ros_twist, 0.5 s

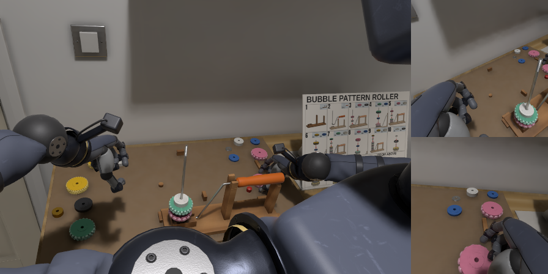R 537 -203 23, 20 41 -89, 89 -45 0, 46, tips 15 5 122, 15 89 123, 6 44 74, -10 40 66, -21 39 59. L 442 220 211, -12 -44 -89, -96 26 0, 26, tips 17 -18 107, 16 -76 108, 6 -43 74, -10 -40 66, -21 -39 60. Base. Camera -45 266 670, 74 -33 -58, -33 -94 11

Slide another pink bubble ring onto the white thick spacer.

right_twist: {linear: {x: 0.004, y: 0.008, z: -0.019}, angular: {x: -0.01, y: 0.00, z: 0.00}}
right_gripper: {position: 0.033}
right_thumb: {thumb_x: 0.001, thumb_y: 0.017, thumb_z: -0.026}
right_index: {index_x: 0.001, index_y: -0.020, index_z: -0.027}
right_middle: {middle_x: 0.000, middle_y: 0.000, middle_z: 0.000}
right_ring: {ring_x: 0.000, ring_y: 0.000, ring_z: 0.000}
right_little: {little_x: 0.000, little_y: 0.000, little_z: 0.000}
left_twist: {linear: {x: 0.000, y: 0.000, z: 0.000}, angular: {x: 0.00, y: 0.00, z: 0.00}}
left_gripper: {position: 0.027}
left_thumb: {thumb_x: 0.000, thumb_y: 0.000, thumb_z: 0.000}
left_index: {index_x: 0.000, index_y: 0.000, index_z: 0.000}
left_middle: {middle_x: 0.000, middle_y: 0.000, middle_z: 0.000}
left_ring: {ring_x: 0.000, ring_y: 0.000, ring_z: 0.000}
left_little: {little_x: 0.000, little_y: 0.000, little_z: 0.000}
cmd_vel: {linear: {x: 0.000, y: 0.000}, angular: {z: 0.000}}
